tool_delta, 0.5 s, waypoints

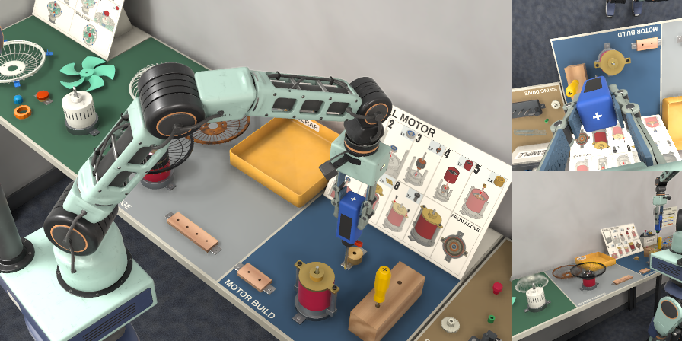R 178 1078 984, -2 100 0, -81 -1 59, 41. Base. Camera 1418, -1 70 72, 100 1 0

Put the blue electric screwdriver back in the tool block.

R399416548500500511491 B500500500
